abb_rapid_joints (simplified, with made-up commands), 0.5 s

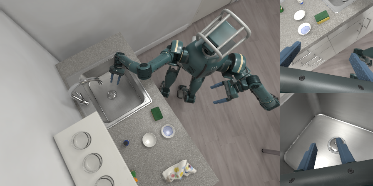R joints 119 26 106 111 114 90 -137, 313 -604 929, 78 -7 -62, -8 -100 1, 44. L joints 93 47 -39 132 -73 85 -2, 311 75 1164, 34 -65 -68, -92 -7 -39, 110. Torso joints 323. Camera 641 -335 2082, -24 -5 -97, -23 97 1
T_ROB_R: MoveAbsJ [118.9,25.9,105.7,111.4,113.7,90.2,-137.2], v10, fine, tool0;
T_ROB_R: g_MoveTo 43.6;
T_ROB_L: MoveAbsJ [92.6,47.4,-38.8,132.4,-73.4,84.6,-2.2], v10, fine, tool0;
T_ROB_L: g_MoveTo 110.0;
Set_torso [322.5];

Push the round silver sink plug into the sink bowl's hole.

T_ROB_R: MoveAbsJ [120.7,24.6,101.8,113.9,111.2,92.9,-137.1], v50, fine, tool0;
T_ROB_L: MoveAbsJ [92.5,47.4,-38.8,132.5,-73.4,84.6,-2.2], v10, fine, tool0;
